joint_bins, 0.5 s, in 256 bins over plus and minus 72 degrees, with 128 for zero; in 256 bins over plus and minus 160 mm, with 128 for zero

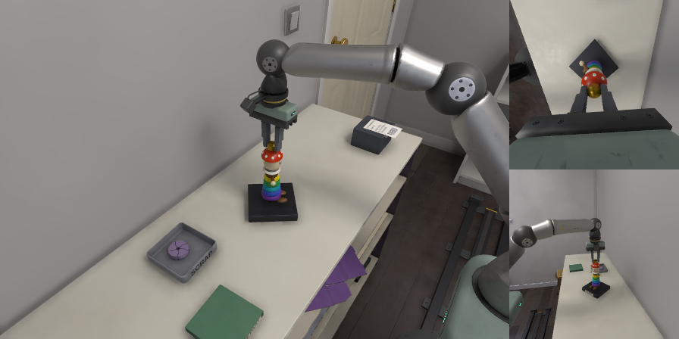R joints 9 40 37 57 -23 88 -69, 650 105 222, 0 0 -100, 100 2 0, 25. Torso joints 400. Camera 243 680 701, 49 -60 -63, -79 -62 -2

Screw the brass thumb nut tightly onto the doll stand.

118 124 106 128 142 125 227 31 128
